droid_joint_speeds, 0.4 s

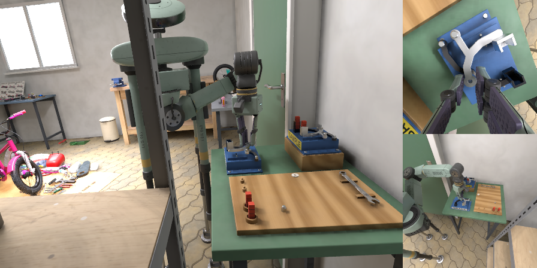R joints -115 104 66 124 64 101 21, 457 266 902, 0 0 -100, -59 -81 0, 18. Torso joints 543. Base. Camera 1189 61 1177, -95 7 -31, 10 99 -9

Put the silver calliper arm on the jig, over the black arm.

[0.00, -0.02, 0.04, 0.03, 0.04, -0.02, -0.01, 0.92, 0.000, 0.000, 0.000, 0.000]
